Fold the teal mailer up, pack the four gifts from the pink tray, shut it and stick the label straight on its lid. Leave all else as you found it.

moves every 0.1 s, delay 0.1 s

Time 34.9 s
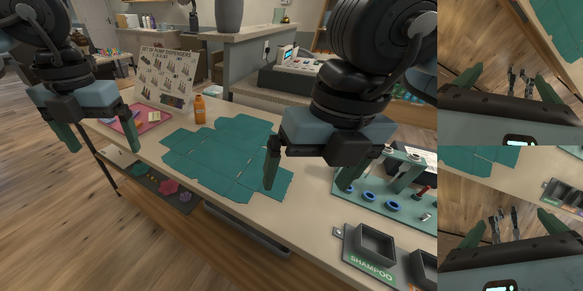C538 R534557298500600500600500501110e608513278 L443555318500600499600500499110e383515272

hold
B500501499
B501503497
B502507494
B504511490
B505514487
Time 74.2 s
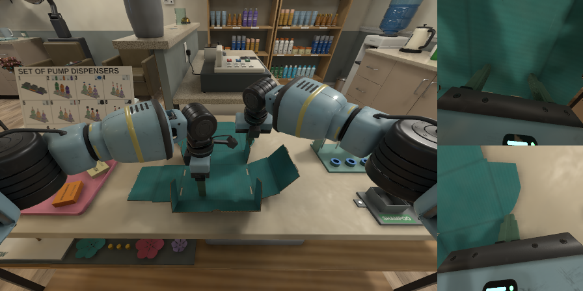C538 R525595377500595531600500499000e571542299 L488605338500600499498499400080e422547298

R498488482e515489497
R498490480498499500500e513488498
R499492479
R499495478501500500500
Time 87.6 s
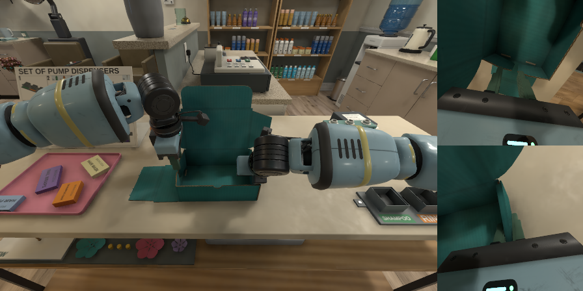C538 R524603347498582557600500503009e597542292 L469585342499599515509515402031e405536293

L486490503499483498500
R500506502504500499497 L482498501498482498500
R500507502504500499497 L480505500498482498493e487500494
R500506502504500500500 L480508499498482499500e486501493
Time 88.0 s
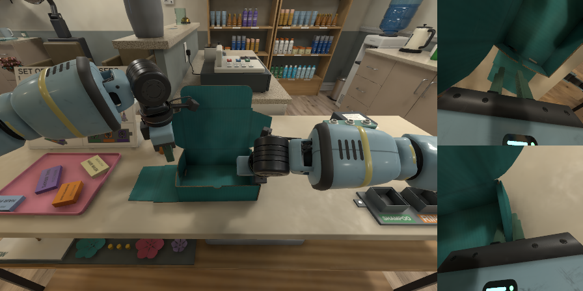C538 R524602347499582557600500503009e597542292 L464582343498599513532513406024e402535291

L480508499498482499495e488501494
L481509498498483498500e486504493
L481508498499483498497
L481508499499482499500
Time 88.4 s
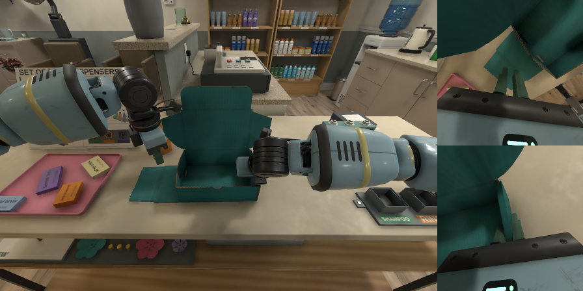C538 R524603347499582558600500503009e597543292 L454586342497600509559509420009e395537288

R500507502504500500497 L481507499498482499500
L481508498498482498500
L481508498499483498497
L481508498499483499500
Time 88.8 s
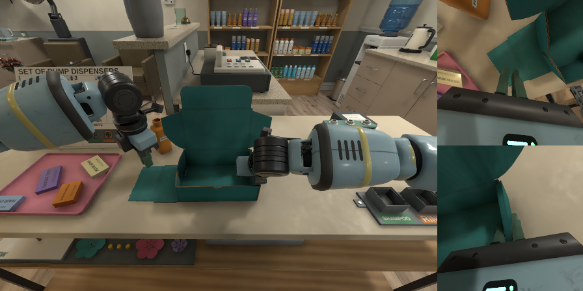C538 R524603347499582557600500503009e597542292 L446589341497600506579506439003e390539285

L481508498498482499497
L482508498498482498500
L482509498498483498500e489502492
L483511498498483499500e490501492
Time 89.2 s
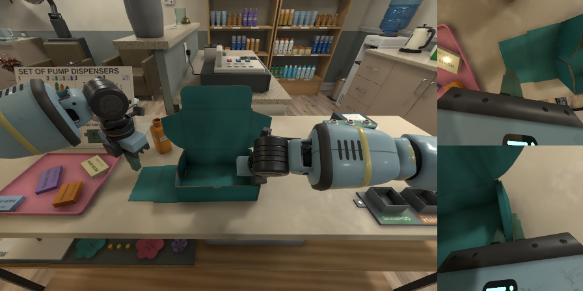C538 R524603347499582557600500503009e597542292 L439592340498600504591504459000e386541282

L484512499499482499500
L487515498499482499500
L490517498498483498500
L494519499499486498500
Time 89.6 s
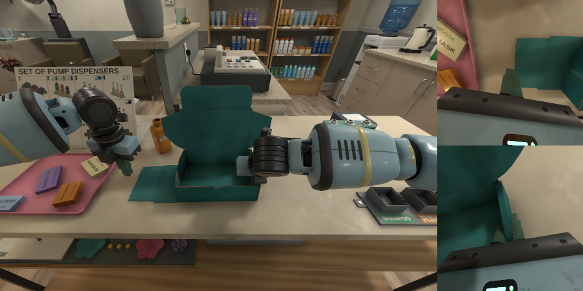C538 R524603347499582557600500503009e597543292 L432597339499600501599502485000e382543279

L497519500499489499500
L499515500499494500500
L500511501
L500508501
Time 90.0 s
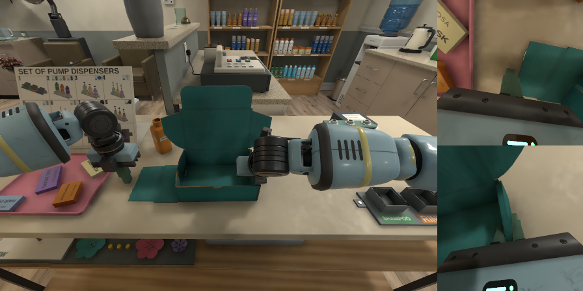C538 R524603347499582557600500503009e597542292 L430604338500600500600500502000e381546278

L500508501
hold
hold
L505503501500500500500
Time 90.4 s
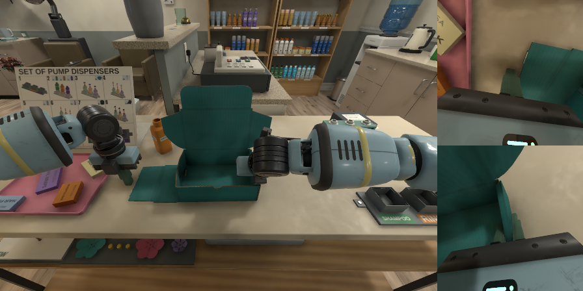C538 R524603348498582558600500503009e596543292 L430606338500600500600500502000e381547278

L510503502
L511502502
L509501501
L506495501
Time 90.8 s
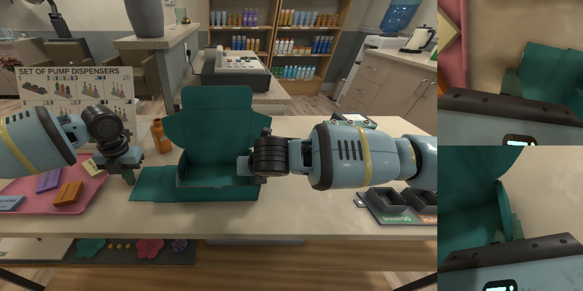C538 R524603347499582557600500503009e597543292 L432606339500600500600500502000e383547280

L503489501500500499500e500492500
L505485501500500495500
L506486501500500491500
L508487501501500486500
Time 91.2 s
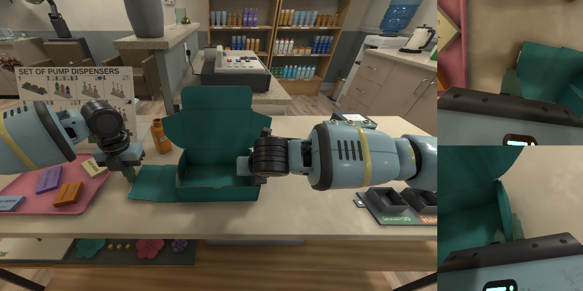C538 R524603347499582557600500503009e597543292 L434602339504600500600496502000e382545279

L509488501501500483500
L512490501501501481500
L514494501500501481500
L517497501500500482500
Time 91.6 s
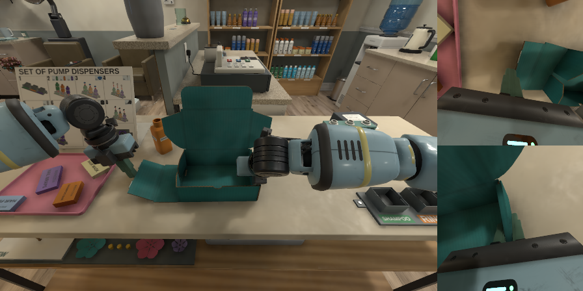C538 R524603347499582557600500503009e597543292 L436597339524597501597476502000e378547275

R500506502504500500500 L520499501501500483525
L520494501501500486500
R500506502 L518488502501500491540
L518486506507496496529
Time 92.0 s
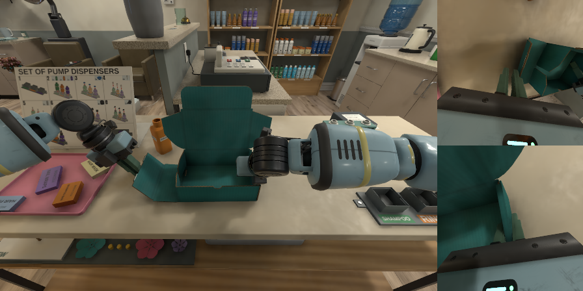C538 R524603347499582557600500503009e597543292 L443595339547588501588453502016e376551273

L520486511513493498529e496493497
L523487512515491496500
L524489509514492493500
L516494505508495494500
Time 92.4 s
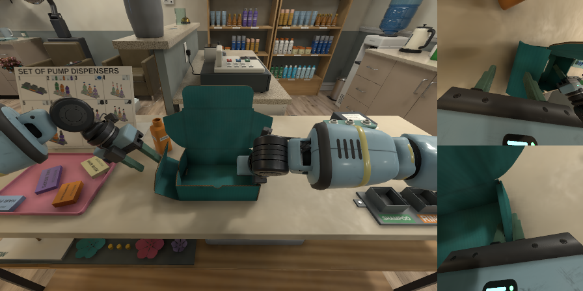C538 R524603347500582557600500501009e596542292 L452589342550584519586448502059e375549272

L506499503
hold
hold
L513502506506497498500
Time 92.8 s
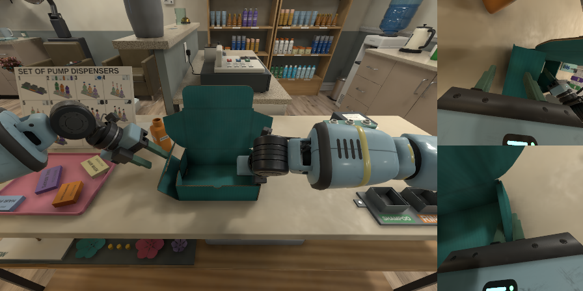C538 R524603347500582557600500501009e596542292 L456587343554580527583444502059e374550271

L526502511511494496500
L530503510513492497500
L528502507512491499491
L524503503508494502500e511499511
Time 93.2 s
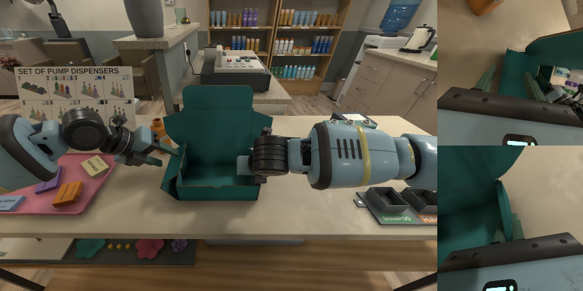C538 R524603347500582557600500501009e596542292 L465587346554573541580440500059e376552273

L521506501503498505495
L514508501500500511500
L507511501499500516497
L502510501499500516500
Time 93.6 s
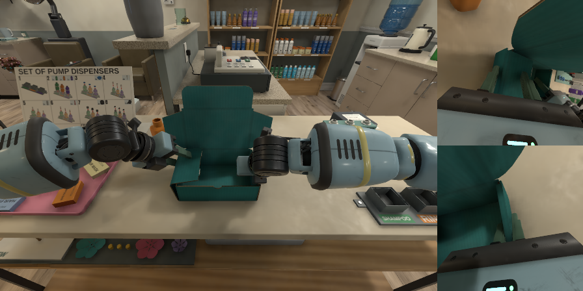C538 R524603347499582557600500502009e596542292 L473589347546574549585447500046e382551279

L500510501499500513500
L499508501499500511500
L499508501500500510494
L499514501500500512500
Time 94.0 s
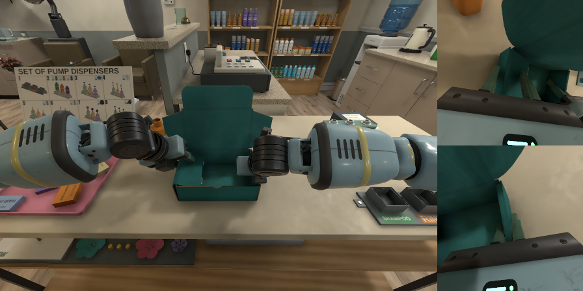C538 R524603347499582557600500502009e596542292 L474592347530582549594465500043e388548284

L498520501499499514500e517495511
L499518501499499513500
L499514501499500512496
L499513501499500511500
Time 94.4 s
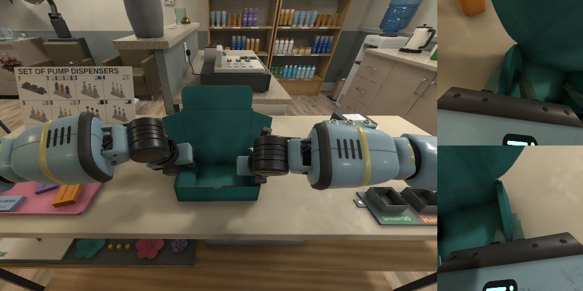C538 R524603347499582557600500502009e596542292 L474598347515586549599483500037e395547288

L499511501500500511500
L496508501500500508500
L494504501500500505482
L493502501
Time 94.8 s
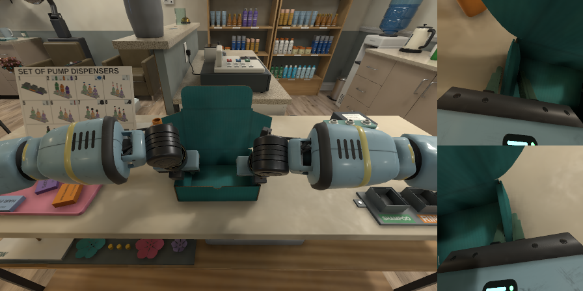C538 R524603347499582557600500502009e596542292 L473602347502587549600497500034e400546291

L491502501499499502490
L492503501499499502490
L493503502500500502490
L493503502500500502491
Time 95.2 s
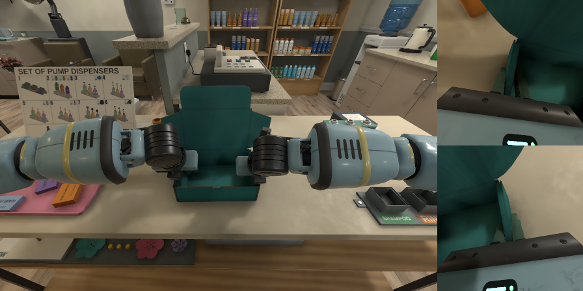C538 R523603347498582557600500503009e596543292 L472602346501588548600498500018e399546291

L496503501500500502494
L496503501500499501495
L496503502500500501495
L496503502500500501495
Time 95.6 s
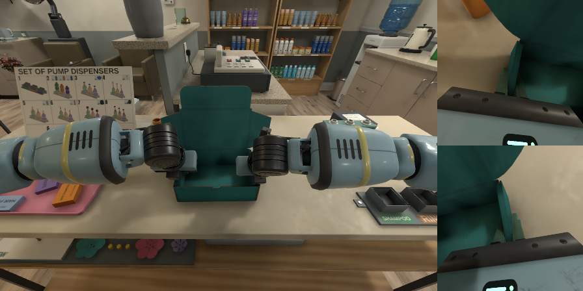C538 R523603347498582557600500503009e596543292 L471602346500587549600499500009e399546290

L497503502500500500495
hold
hold
L497502503507500499504
L497502504514501499500
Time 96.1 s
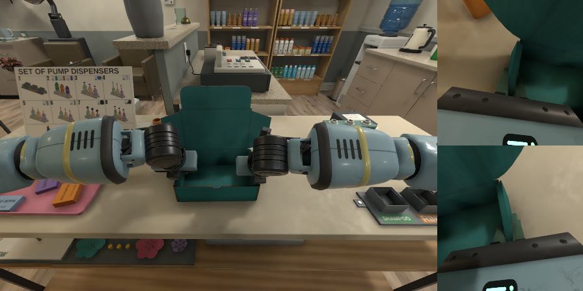C538 R523603347498582557600500503009e596543292 L471602347499587549600501501009e400546291

L496506503512501500500e492504496
L496510501
L496514500
L495516500
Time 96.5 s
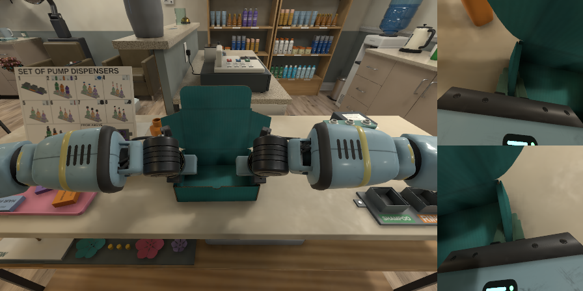C538 R523603347498582557600500503009e596543292 L471601348499580559600501501009e398546290

R502506502505500500504 L495517499
L496518499500501500510
L496518499
hold
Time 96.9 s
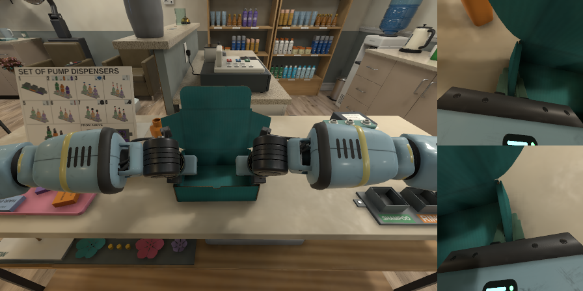C538 R523603348498582557600500503009e596543292 L471602348499580560600500501015e398547290

hold
L496515501503501501500
L495517501503501506500
L494518501503501512500
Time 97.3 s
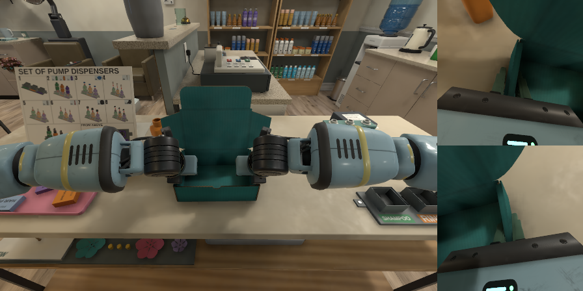C538 R523603348498582557600500503009e596543292 L471603348499582558600501501019e399547290

L496518501503501509500
hold
L499518501504500495500
L501518501504500489493
